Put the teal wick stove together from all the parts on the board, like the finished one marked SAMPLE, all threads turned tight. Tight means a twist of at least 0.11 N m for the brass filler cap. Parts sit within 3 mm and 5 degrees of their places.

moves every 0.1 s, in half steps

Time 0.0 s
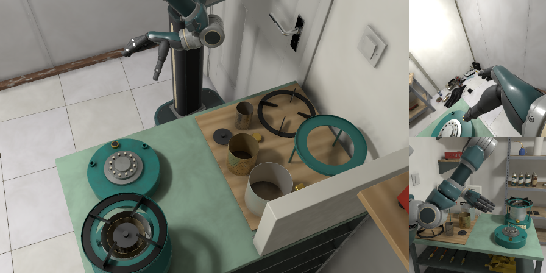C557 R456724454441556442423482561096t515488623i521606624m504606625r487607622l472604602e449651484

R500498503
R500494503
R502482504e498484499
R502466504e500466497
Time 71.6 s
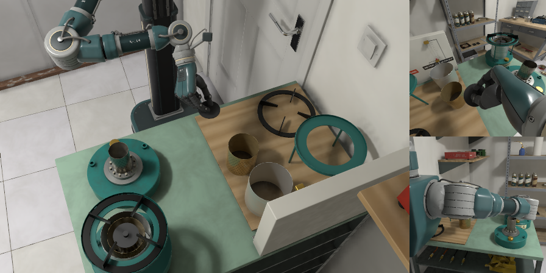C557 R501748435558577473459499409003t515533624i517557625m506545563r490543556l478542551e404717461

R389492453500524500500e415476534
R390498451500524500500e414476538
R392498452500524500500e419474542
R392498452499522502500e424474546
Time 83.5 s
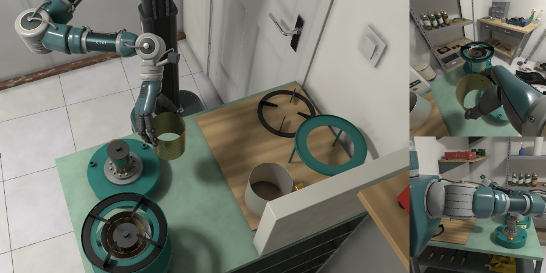C557 R473739410549580465440502420094t514492624i521605624m504599625r488597621l472598606e387707467

R388444488499520502500
R391444488500518500500
R391450488500520500500t502527503
R392458489500522500500
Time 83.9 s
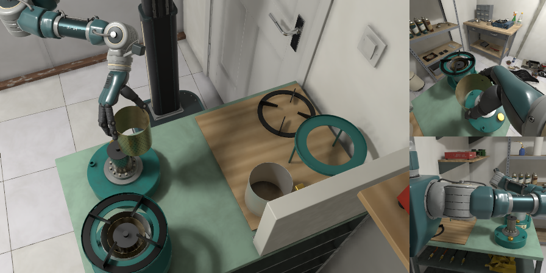C557 R450728407543580459429502429094t515492624i521605624m504599625r488597621l472598606e373700477

R413482493499520502500
R448514497500516500500
R482530500500510500500
R499520502
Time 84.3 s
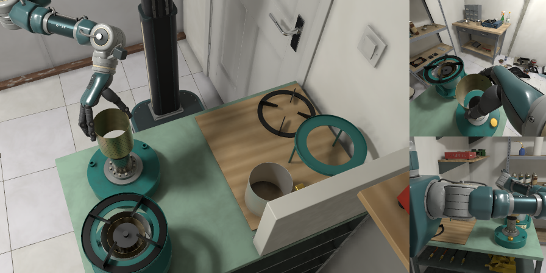C557 R440731405539580455423502436094t515492624i521605624m504599625r488597621l472598606e368699482

hold
hold
hold
hold
hold
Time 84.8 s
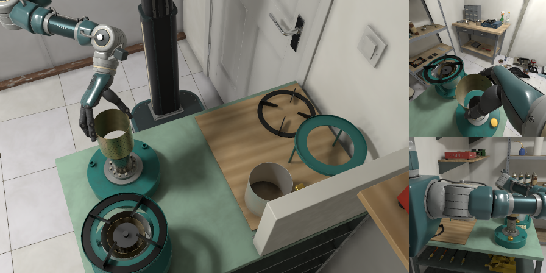C557 R440731405539580455423502437094t515492624i521605624m504599625r488597621l472598606e368699482

R502518504t501526503i499483504m501487501
R501542506
R499568507
R498580506
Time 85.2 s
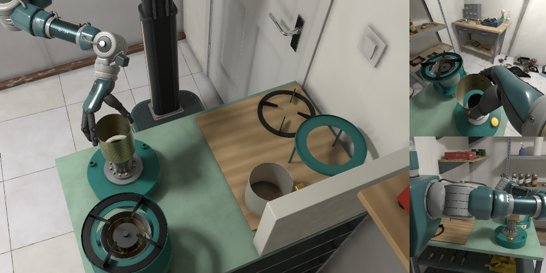C557 R440739406539580455423502436095t515492624i521605624m504599626r488597621l472598606e368701482

R499586504498500499500e500514503
R499586504
R501572506
R501558506
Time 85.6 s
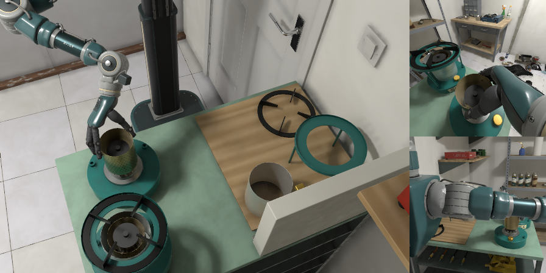C557 R439756406539580454423502436095t515492624i521605624m504599626r488597621l472598606e368705482

R502538504
R500528503
R502520504
R500518503
